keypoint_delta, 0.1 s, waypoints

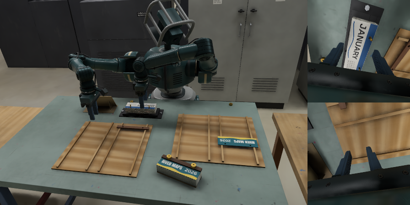R -326 601 933, -1 100 -2, -16 -2 -99, 36. L -97 623 1061, -1 100 0, -18 0 -98, 70. Base. Camera 696, -4 51 86, 100 7 0

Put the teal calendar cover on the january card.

R501500500500501499499501499 L557476460499500500501500500 B500500500
